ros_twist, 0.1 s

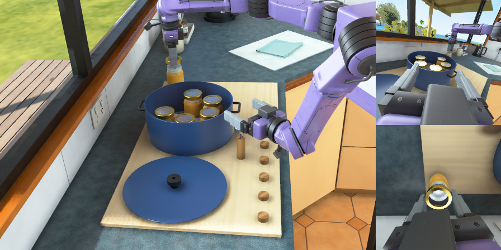R 474 -691 136, 0 0 -100, 27 96 0, 62. L 430 -125 187, 31 -95 1, -95 -31 0, 94. Base. Camera 876 905 817, -23 -83 -51, -95 30 -6

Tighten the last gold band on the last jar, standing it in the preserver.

right_twist: {linear: {x: -0.004, y: 0.000, z: -0.060}, angular: {x: 0.00, y: 0.00, z: 0.00}}
right_gripper: {position: 0.051}
left_twist: {linear: {x: 0.000, y: 0.000, z: 0.000}, angular: {x: 0.00, y: 0.00, z: 0.00}}
left_gripper: {position: 0.094}
cmd_vel: {linear: {x: 0.000, y: 0.000}, angular: {z: 0.00}}
